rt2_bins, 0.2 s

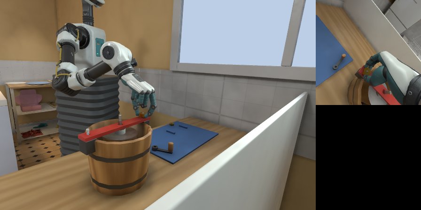R 546 -445 198, 0 0 -100, 100 -7 0, 19, tips 12 29 124, 24 62 125, 7 63 125, -10 43 56, -22 42 51. Base. Camera 763 -989 366, -28 93 -23, 95 30 4

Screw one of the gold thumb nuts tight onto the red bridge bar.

0 129 129 128 128 128 116 246 128 128 128 128 128 128 128 128 128 128 128 128 128 128 128 128 128 128
